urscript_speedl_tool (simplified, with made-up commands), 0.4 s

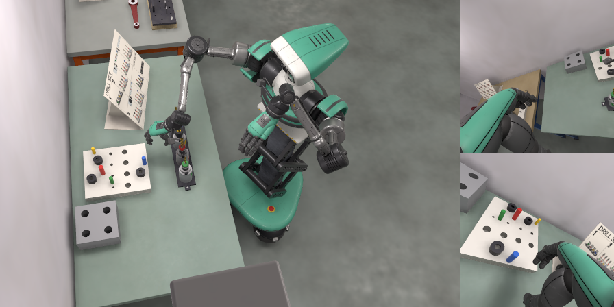R -195 1662 1063, 1 100 1, -99 1 14, 52, tips 15 13 124, 24 80 125, 6 81 125, -10 40 66, -21 39 59. L 183 1294 855, 0 100 0, 74 0 67, 96, tips 15 12 123, 21 -106 124, 4 -106 125, -13 -107 122, -28 -104 102. Base. Camera 1834, 7 85 52, 100 -8 0

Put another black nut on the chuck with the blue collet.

right: speedl(in_tool([0.133, 0.099, 0.070, 0.00, 0.01, -0.69]), a=5)
right: rq_move(116)
right: set_thumb([0.000, 0.000, 0.000])
right: set_index([0.000, 0.000, 0.000])
right: set_middle([0.000, 0.000, 0.000])
right: set_ring([0.000, 0.000, 0.000])
right: set_little([0.000, 0.000, 0.000])
left: speedl(in_tool([0.000, 0.000, 0.000, 0.00, 0.00, 0.00]), a=5)
left: rq_move(0)
left: set_thumb([0.000, 0.000, 0.000])
left: set_index([0.000, 0.000, 0.000])
left: set_middle([0.000, 0.000, 0.000])
left: set_ring([0.000, 0.000, 0.000])
left: set_little([0.000, 0.000, 0.000])
set_base([0.000, 0.000, 0.000])
